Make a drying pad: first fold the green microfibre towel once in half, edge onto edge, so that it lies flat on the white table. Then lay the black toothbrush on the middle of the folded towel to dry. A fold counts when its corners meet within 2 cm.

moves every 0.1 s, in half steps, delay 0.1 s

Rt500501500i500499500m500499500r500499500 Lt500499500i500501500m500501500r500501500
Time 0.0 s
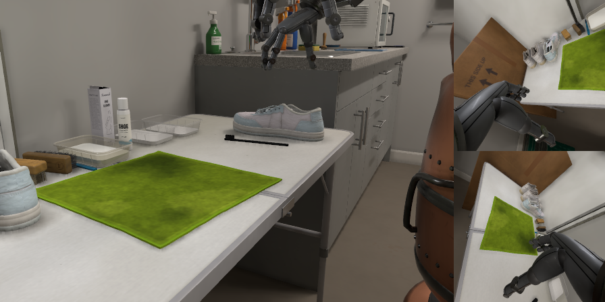C516 R534516456501600500404501472081t513490603i518589604m503590605r489590602e593403459 L522501370501600500596500529081t513510603i518411604m503411605r489410602e595404344

R490508499500506500500t500512501i500488501m500488500r500488500 L488510502500504500500t500489501i500512501m500512500r500512500
R476520493499514503500t500511501i500486501 L468526504500512500500i500514501
R468530488498518501500t500514501i500487501m500488500r500489500 L455538506500518500500t500486501i500513501m500512500r500512500
R469532485500520500500t500512500i500490500m500488500r500489500 L451542506501520502500t500488500i500510500m500512500r500512500
R473532483500520500500t500506500i500497500m500498500r500494500e448520505 L451542506501518502500t500493500i500503500m500502500r500507500
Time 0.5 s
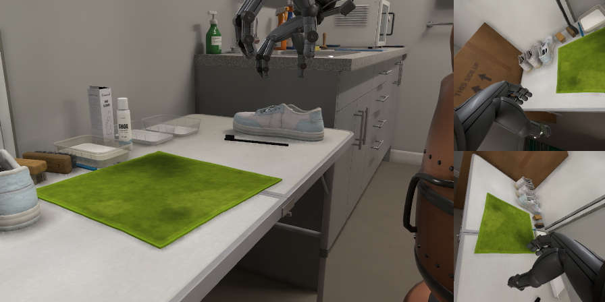C516 R528522453500600499401500483056t513505605i518573606m503575605r490576602e586407463 L513508371500600500598500517057t513495605i518427606m503425605r490425602e587409346

R475536479500522500500t500504500i500497500m500496500r500496500 L447544506501520502500t500496500i500503500m500504500r500504500
R471542472501528502500t500506500i500498500m500498500r500497500 L434554509501524502500t500493500i500503500m500502500r500502500
R473552467501534502500t501519498i500490499m500493499 L426564511501528502500t501480497i500511499m500507499r500502500
R476558465500536500500t500506500i500497500m500498500 L423570510499530503500t500494500i500503500m500502500
R483560464498536501500t501515497i500490499m500493499 L423572510499532503500t500504500i500499500m500501500
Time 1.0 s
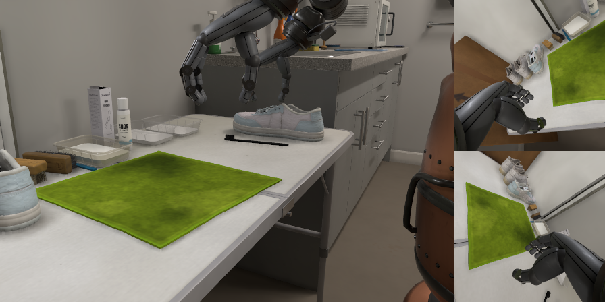C516 R521535446500600500400500510034t513520604i518565605m503568605r490570602e566416460 L496524374499600500600501494033t513480604i518436605m503432605r490430602e571423349

R489560467499536503500t499490500i500504500m500500501 L430576509501530502500e435588490
R493562470501536502500m500501500 L434580509501528502500e438598470
R494564472500536500500 L439584506501524502500e443608458
R496562475500534500500m500501500 L447586506501520502500e453614455
R495558482501530502500 L457580505501516502500e464612456
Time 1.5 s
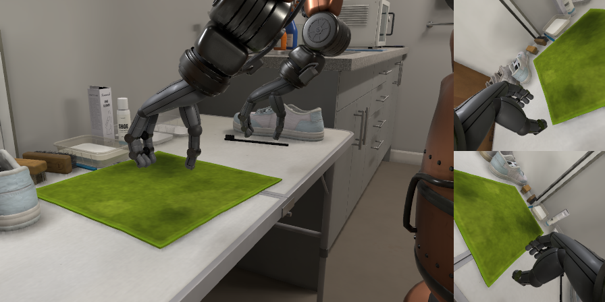C516 R519551438499600501409499541045t512510604i518568605m503569605r490569602e545433452 L479547376499600500595501470045t513489604i518432606m503431605r490431602e556450342

R493552488499528503500 L465572503500514500500e475608466
R494542489498524501500 L473562501500512500500e487594473
R496532493500518500500 L482548501499510503500
R498518496 L490526499
R499506498
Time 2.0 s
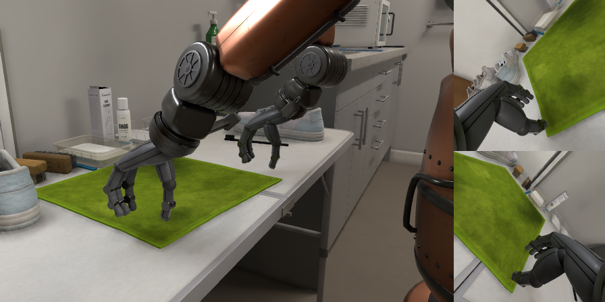C516 R517562436499600501418498557046t512510604i518568605m503569605r490569602e537444447 L473562377498600500592502461045t513489604i518432606m503431605r490431602e552472336

hold
L501498502
R503502501 L501502502
R505514504 L506514503
R507526508 L512526505
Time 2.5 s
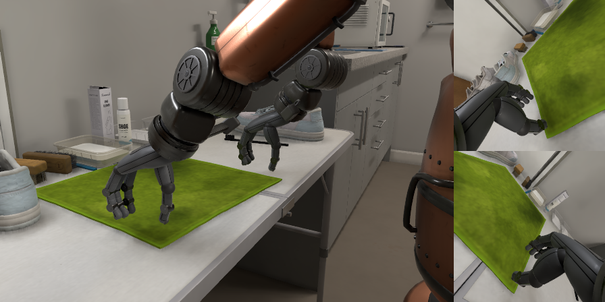C516 R518563436499600501418498557046t512510604i518568605m503569605r490569602e536446448 L473563377498600500592502461045t513489604i518432606m503431605r490431602e552472337

R506530506 L512528505
R505528504 L508526502
R501520502 L503522501
R501514502 L500514500
Rt501501501 L502510499
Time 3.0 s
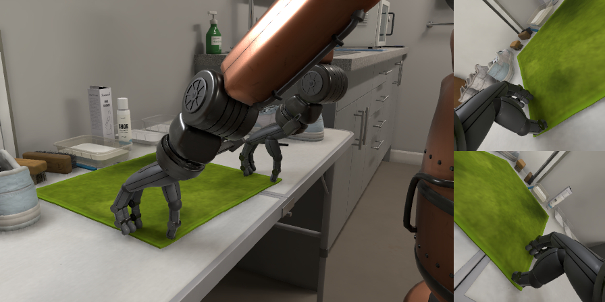C516 R518568437498600501418498557046t512509604i518568605m503568605r490569602e534451448 L475568378498600501592502461046t513490604i518432606m503431605r490431602e552475339

R503512501
hold
Lt500501500
R501512502t501505500i500495500m500495500r500495500 L500508500t500495500i500505500m500505500r500505500
R501508502 L500506500
R501504502t500505500i500495500r500495500 L499504498i500505500m500505500r500505500
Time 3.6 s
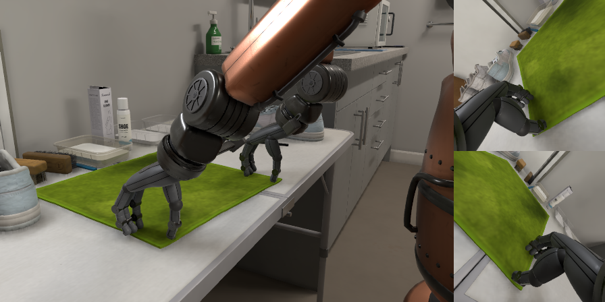C516 R519568437499600500418499557042t513511604i518566605m503566605r490566602e534451448 L475569378498600500592502461041t512488604i518435606m503434605r490434602e552475339

Rt500505500i500495500m500495500r500495500 Li500506500m500505500r500505500
Ri500495500m500495500r500495500 Lt501496500i500506500m500505500r500505500
Rt500505500i500495500m500495500r500494500 Li500506500m500505500r500505500
Rt500499500i500495500m500495500r500494500 L500504500t500501500i500506500m500505500r500505500
Ri500495500m500495500r500494500 Li500506500m500505500r500505500
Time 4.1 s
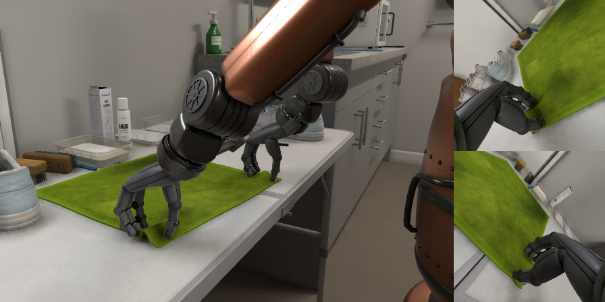C516 R519568437499600501418499557033t512513604i518559605m503559605r490558602e534451448 L475568378498600500592502461030t512485604i518442606m504441605r490441602e552474339

Ri500495500m500495500r500494500 Li500506499m500505500r500505500
Ri500495500m500496500r500494500 Li500507499m500505500r500505500
Ri500495500m500496500r500494500 Li500506500m500505500r500505500
Ri500495500m500496500r500494500 Lm500505500r500505500
Ri500495500m500496500r500494500 Li500505500m500505500r500505500
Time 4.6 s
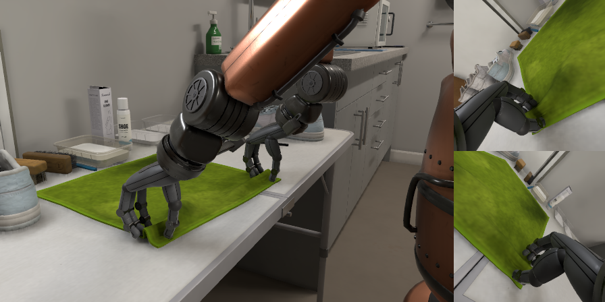C516 R518568437499600501418498557028t513512604i518552606m504553605r490549603e534451448 L475568378498600501592502461023t512485604i518450606m504449605r490449602e552474339

Ri500494500m500496500r500494500 Li500506500m500505500r500505500
Ri500494499m500496500r500494500 Li500506500m500505500r500506500
Ri500494499m500496500r500494499 Li500506499m500505500r500506500
Ri500494500m500496500r500494499 Li500507498m500505500r500506500
Rm500496500 Lm500505500r500506500
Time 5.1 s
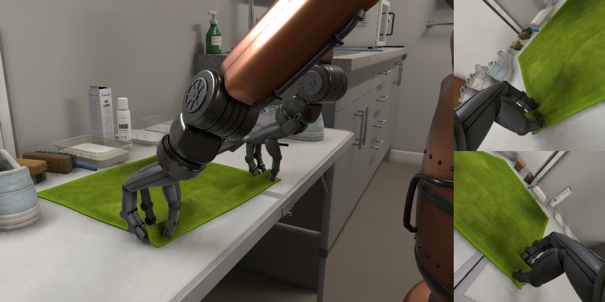C516 R518568437499600501418498557021t513512604i518545605m504547605r489540602e534451448 L475568378498600501592502461015t512485604i518459605m504456605r490457603e552474339

Ri500495499m500496500 Lm500505500r500505500
Ri500494498m500496500 Lt501496500i500499500m499500500
Rm500496500 Lt501487499i499503499m500501499
Rm500496500 Lt502479496i499507497m500503498
Rm500496501 Lt502476494i499511495m501506497
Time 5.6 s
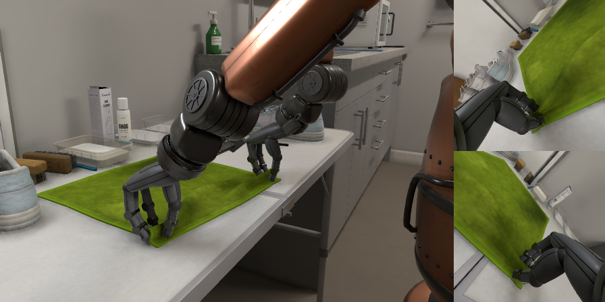C516 R518568437499600501418498557014t513513604i518538604m504540605r489538602e534451448 L475569378498600500592502461003t513477604i517462604m503460604r489462603e552474339

Rt500512499m500501500 Lt502480494i499511495m501507498
Rt501521497i499495498m500499499 Lm501506498
Rt502528494i498491496m500497498 L499502498t502480493i499512494m500506497
Rt502524494i498490495m500494498
Rt502520494m501494498 Lm499506497
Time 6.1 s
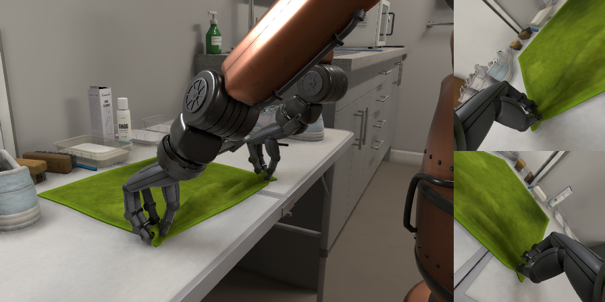C516 R519568437499600501418498557000t513525604i519536604m503538604r489538602e534451448 L475569378498600501592502461000t513476604i518463604m504463604r490462603e552474339

Rt502520493m501494498 Lt502479493
Rt502521493
hold
Lt502478493
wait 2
R500498500 L499498498
R500492500 L499490498
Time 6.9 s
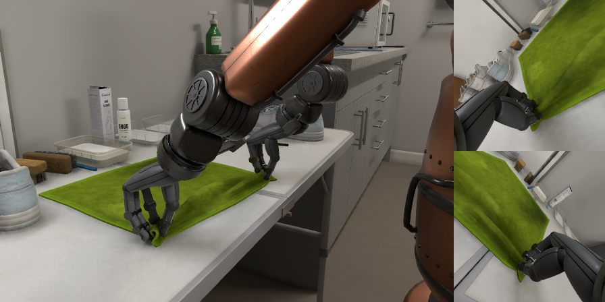C516 R519568437499600501418498557000t513526604i518537604m505537605r489538602e534451448 L475568378498600500592502461000t513475604i518462604m503462605r490462603e552474339

R504482498 L502480499
R507472496 L505470497
R509464495 L509464495
R508464493 L509464495
R504476495 L507476496
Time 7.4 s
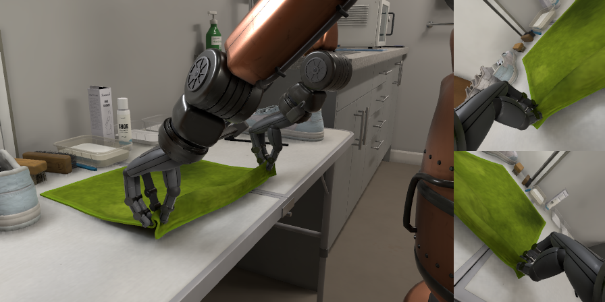C516 R520561436498600501418498557000t513526604i518538604m505537605r489538602e537443447 L476561377498600500592502461000t513474604i518462604m503462605r490462603e552466338

hold
hold
hold
R507474496500508500500 L505474497
R514446492499518498500 L512446493501500497500
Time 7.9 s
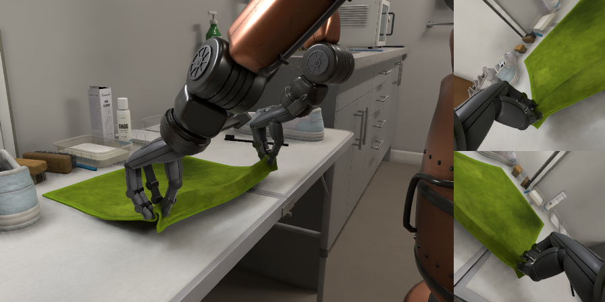C516 R520558436499600501419498559000t513526604i518538604m505537605r489538602e538441447 L477558376498600500592502461000t513474604i518462604m503462605r490462603e553463337

R518428488497524499500 L517426489e515438478
R518422488497528499500 L520422487499500498500e520434478
R518424490499528498500 L518422490
R517430489499524498500 L517430489
R514438488499522498500 L515438490
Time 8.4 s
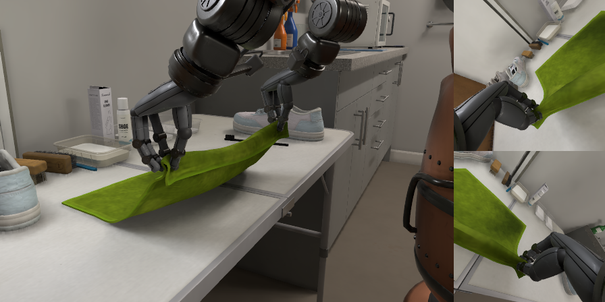C516 R525539433499600500435500576000t513526604i518538604m505537605r489538602e550422444 L481539373499600500592501461000t513474604i518462604m503462605r490462603e558448330

R512448493499518498500 L512448493499500498500
R507468496500510500500 L507468496
hold
R500500500
hold
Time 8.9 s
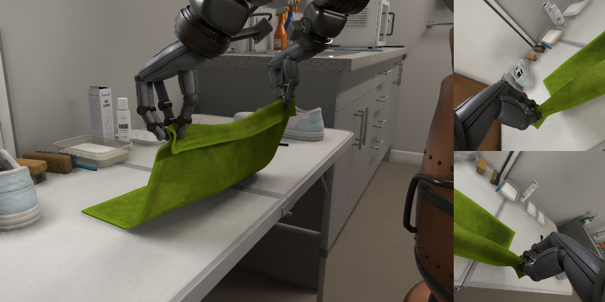C516 R526531431500600500442500582000t513526604i518538604m505537605r489538602e556417443 L483531372500600500592500461000t513474604i518462604m503462605r490462603e561443327

hold
R493510508500492500500 L491510509502496504500
R484522516502484499500 L483520519504492507500
R481528519500482500500 L480524522503492510500
R485526518500482500500 L481520519504492511500
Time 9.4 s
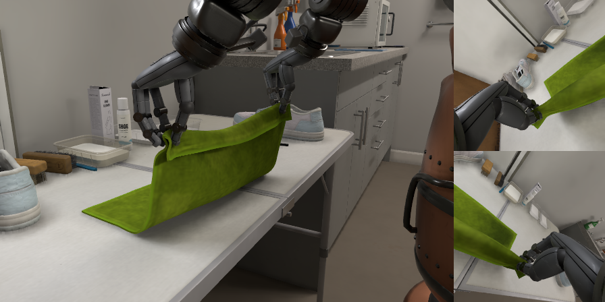C516 R524535434500600500435500576000t513526604i518538604m505537605r489538602e553419445 L480535375496600502594505465000t513474604i518462604m503462605r490462603e559444335

R484522516500484500500 L485520518503494510500e491510546
R478528519500486500500 L479524520502494508500
R468540524501486502500 L463540525504492507500
R460552531501488502500 L455550534504494507500
R457556537500490500500e467552527 L455556538501496506500
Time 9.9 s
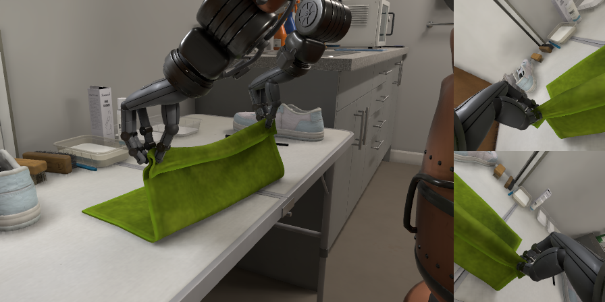C516 R517545440500600500425500567000t513526604i518538604m505537605r489538602e547427448 L472544382488599504595512470000t513474604i518462604m503462605r490462603e555454343

R457554535500492500500 L456556533501496506500
R463554529500492500500 L461556528501496506500
R469552522500492500500 L467552523502496504500
R476548518 L474546519502498504500
R483540514499498503500 L480540513
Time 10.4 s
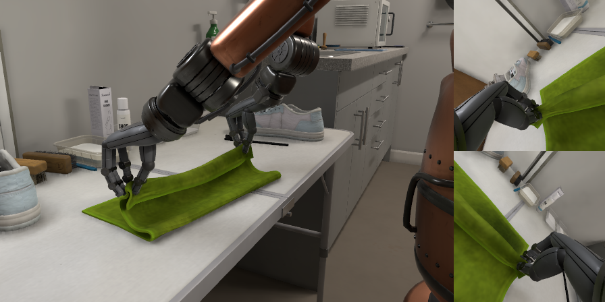C516 R507560447501600500421500561000t513526604i518538604m505537605r489538602e540441453 L462559389484599505595517473000t513474604i518462604m503462605r490462603e552475353

R488530511499498503500 L485532510
R492520507500498500500 L491522505501498502500
R496510502 L496510502
R500502500
hold
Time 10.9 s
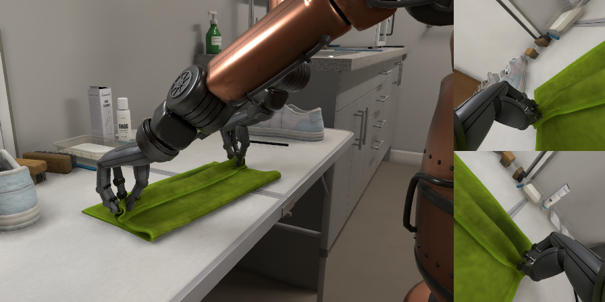C516 R505565449500600500420500560000t513526604i518538604m505537605r489538602e538445454 L460564391483598505595518474000t513474604i518462604m503462605r490462603e552484354

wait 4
L500498500
hold
hold
hold
Rt501515495i498495497m499499498r499504501 Lt501485495i498505498m500500499r499495501
Rt500504498i500509501m499512501r499512502 Lt500499499i500488502m499484502r499486501
Rt499493501i501522503m499520501r499518501 Lt500512500i501474501m500473501r499473501
Rt500490501i500519501m499521500r500516500 Lt500515501i500473501m500474500r499474500
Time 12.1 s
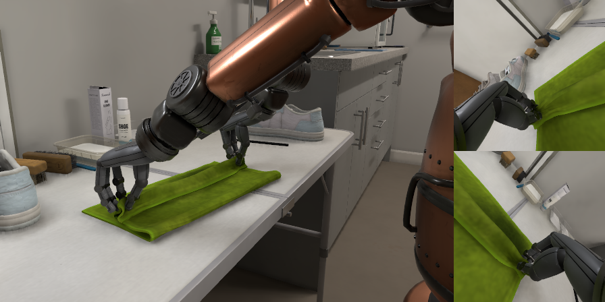C516 R505565449500600500420500560002t513528603i518543605m504543605r489545603e538445454 L460564391483598505595518474005t513473604i517457606m503455606r489454603e552484354

Rt500489502i499517500r501510499 Lt500515501i500479499r501484499
Ri499507499m500507500r501508499 Lt500507500i499490499r501493498
Rt500498500 Li500497499
hold
hold
